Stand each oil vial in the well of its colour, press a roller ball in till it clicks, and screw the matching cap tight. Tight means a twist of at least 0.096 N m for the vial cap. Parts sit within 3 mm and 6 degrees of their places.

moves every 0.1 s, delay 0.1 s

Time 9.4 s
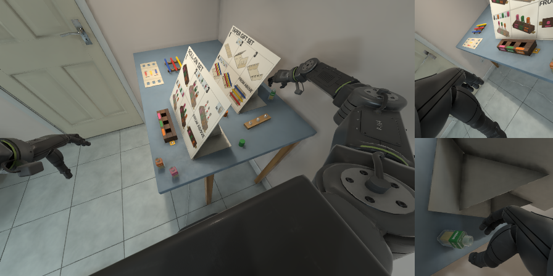C555 R592611415524583551410499544042t513512605i520567606m505566605r492533556l482533550e598559312 L409586294500600500505500400081t513510603i518411604m503410605r489410602l476412586e373544204

hold
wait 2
R500498498 L499499498
hold
hold
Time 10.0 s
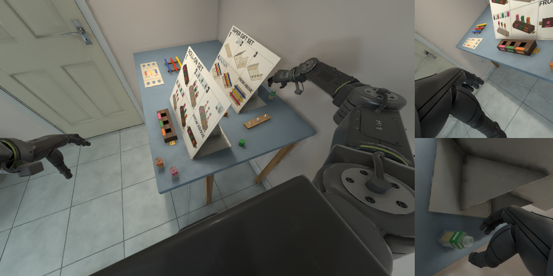C555 R592611415525583550410500544042t513512605i520567606m505566605r492533556l482533550e597559313 L409586294500600500505500400081t513510603i518411604m503410605r489410602l476412586e373544204

hold
Rt500501500i500499500m500499500
R500506499500497500500t500503500i500498500
R501514498500495500500t501514498i500493499m500493498r500500498l500500499
R501520498500495500500t500503500i500499500m500499500r500500499l501500500
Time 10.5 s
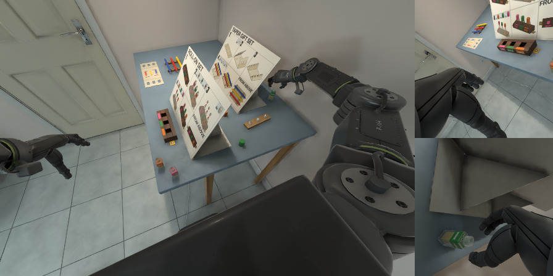C555 R592612415524583550410500543039t513514605i520565606m505565605r492533556l482533550e597559313 L409586294500600500505500400081t513510603i518411604m503410605r489410602l476412586e374544204

R501521499501496500500t501512498i500493499m500493499r500500499l500500499
R500520499t499495501i500501500m500501501r500500501l500500501
R499518499
R500512498
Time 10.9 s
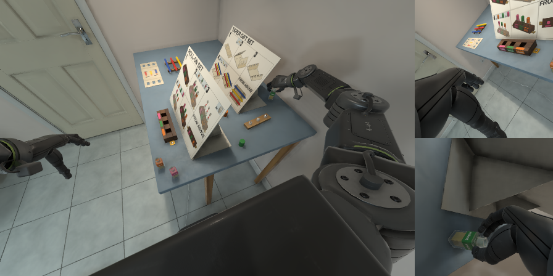C555 R592619415521583552408500539028t513521604i520561605m505561605r492533555l482533550e594564314 L409586294500600500505500400081t513510603i518411604m503410605r489410602l476412586e373544204

hold
hold
hold
hold
R499499499499501500500t500506500i500496500m500495500
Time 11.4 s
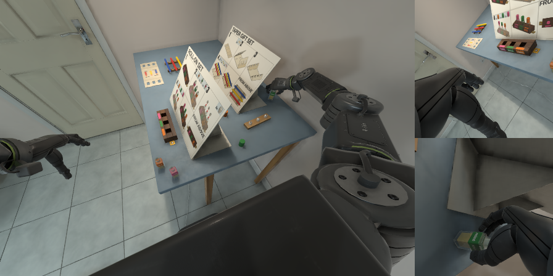C555 R593621415522583552408500539034t512516605i520563605m505563605r492533556l482533550e593565315 L409586294500600500505500400081t513510603i518411604m503410605r489410602l476412586e373544204

hold
Rt500506500i500496500m500495500
R500499499t500505500i500496500m500495500
Rt500505500i500496500m500495500
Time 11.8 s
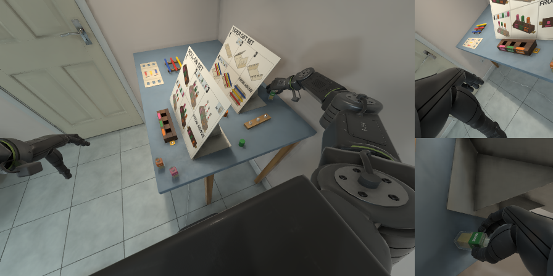C555 R592622415522583551408500540024t512521605i520559605m505558605r492533556l482533550e593565315 L409586294500600500505500400081t513510603i518411604m503410605r489410602l476412586e374544204

Rt501500500i500496500m500497500
Ri500496500m500500499
Rt501507498i500499500m500497499l500500499
R500497499t501514496i500498499m500495498r500500498l500500498
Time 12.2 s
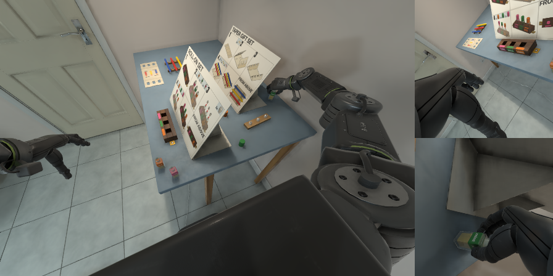C555 R592621415522583551408500540022t513521605i520555605m505556605r492533556l482533550e593565315 L409586294500600500505500400081t513510603i518411604m503410605r489410602l476412586e374544204

R500494499t501518495i499496498m500493497l501500498
R500492499t501515496i499494498m500492497r500500497l501500498
R500489499t500514496l501501498
R499486498r500500498
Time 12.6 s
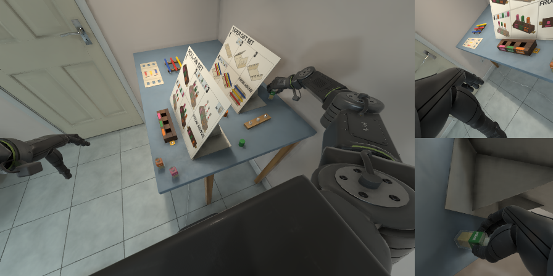C555 R593620415522583551408500540019t513524604i520557605m506556605r492533553l482533548e593565315 L409586294500600500505500400081t513510603i518411604m503410605r489410602l476412586e373544203

R499484498r500500498l500500498
R499487498
R500491499r500500498l500500498
hold
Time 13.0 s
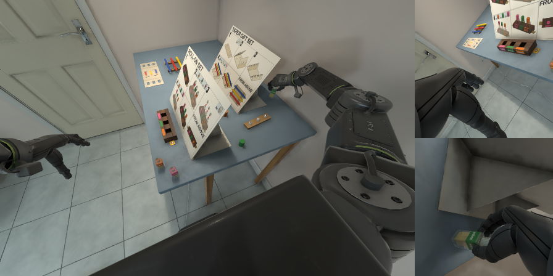C555 R592616415522583551408500540019t513524604i520557605m506556605r492533551l482533546e595563314 L409586294500600500505500400081t513510603i518411604m503410605r489410602l476412586e373544204

Rr500500498l500501498
hold
hold
R499503498501499499500r500501499l500501499
R499507498
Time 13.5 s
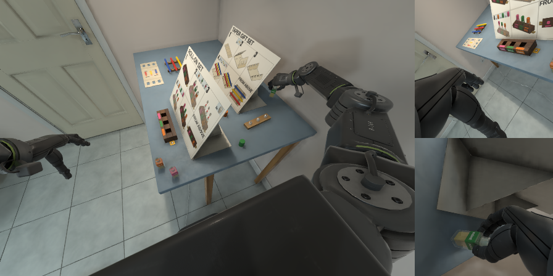C555 R592616415522583551408500540019t513524604i520557605m506556605r492533549l482534544e595562314 L409586294500600500505500400081t513510603i518411604m503410605r489410602l476412586e374544204

R499510498501500498500
R499509498
R499506498r500501499
R499503498
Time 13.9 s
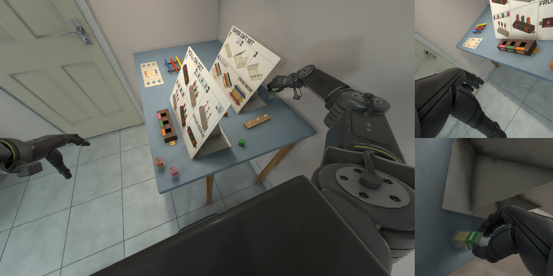C555 R592619415523582552408501539019t513524604i520557605m506556605r492534548l482535543e595564314 L409586294500600500505500400081t513510603i518411604m503410605r489410602l476412586e374544204

hold
hold
Rm499491497r499501499
hold
Rt500507498i500497499m500496498
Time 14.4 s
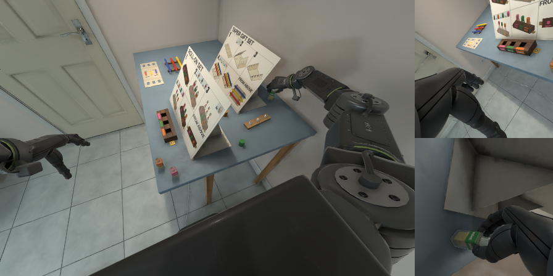C555 R592620415523582552408501540019t513524604i520557605m506556605r492535547l482535543e595564314 L409586294500600500505500400081t513510603i518411604m503410605r489410602l476412586e373544204

Rt500501500i500499500m501500500r501499501
Rt500499500i500501500m500501500
Rt500499500i500502500m500502500
Rt500498500i500503500m500502500
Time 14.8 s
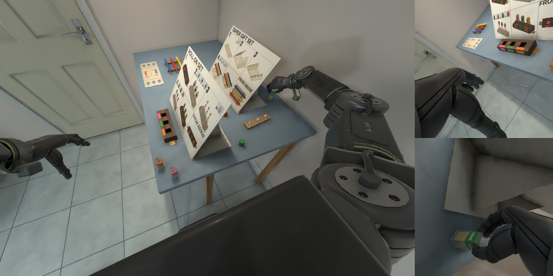C555 R592620415523582552408501540022t513523605i520557605m506557606r492535547l482535543e595564314 L409586294500600500505500400081t513510603i518411604m503410605r489410602l476412586e374544204

Rt500498500i500503500m500503500
R499500499t500494500i500505500m500505500r500500502l500498502
R499502500500501500500i500503500r499501504l500499502
R499505500500502501500r499499505l500498505
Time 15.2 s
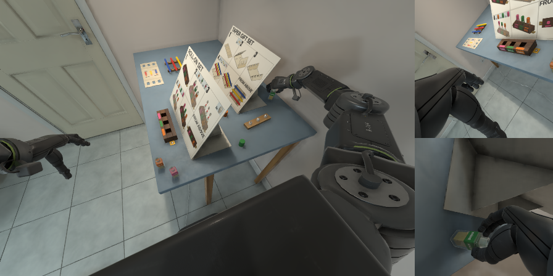C555 R592620415523582552408501540028t512520605i520561605m506560606r492535548l482535543e595564314 L409586294500600500505500400081t513510603i518411604m503410605r489410602l476412586e374544204

R499506501500503501500m499501500r499499502l500500503
R499505500r500500502l500500502
Rr500500502l500500501
R499501499r500499502l500500501
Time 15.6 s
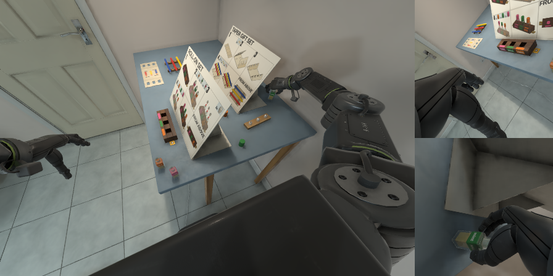C555 R592621416524583551409500542034t512516605i520563605m505563606r491534552l481534547e593565315 L409586294500600500505500400081t513510603i518411604m503410605r489410602l476412586e374544204

Rr500500502l500500501
Rr500500502l501500501
hold
Rt500503500i500498500m500497500l501499501
R500498498500501501500t500505500i500496500m500495500
